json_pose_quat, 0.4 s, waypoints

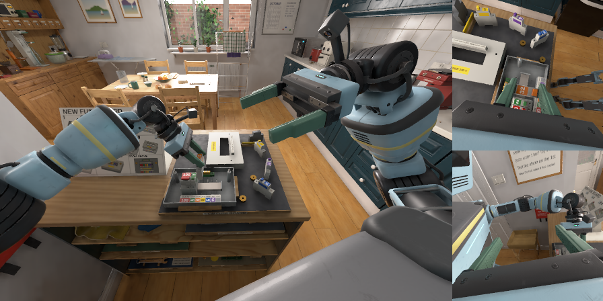R 355 -157 417, 7 96 -27, 100 -8 -2, 110. L 537 -72 185, -18 -55 -82, -95 31 0, 44. Base. Head -19 40. Camera 157 -28 532, 72 -25 -64, -33 -94 0
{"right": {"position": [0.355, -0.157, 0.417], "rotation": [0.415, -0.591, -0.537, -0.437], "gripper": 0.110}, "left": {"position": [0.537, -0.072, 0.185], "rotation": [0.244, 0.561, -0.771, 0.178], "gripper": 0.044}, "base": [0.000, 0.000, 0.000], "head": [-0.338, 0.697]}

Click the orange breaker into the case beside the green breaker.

{"left": {"position": [0.538, -0.070, 0.138], "gripper": 0.034}}
